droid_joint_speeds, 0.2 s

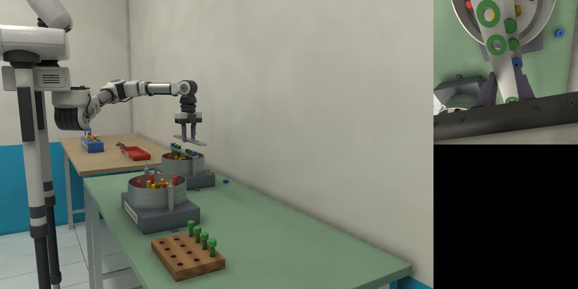R joints -62 104 84 109 76 91 34, 705 55 1049, 1 1 -100, 99 15 1, 30. Torso joints 687. Base. Camera 283 -1406 1290, 35 92 -17, 94 -35 1

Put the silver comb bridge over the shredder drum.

[0.14, -0.02, -0.10, 0.54, -0.04, -0.03, -0.66, 0.83, 0.000, 0.000, 0.000, 0.00]
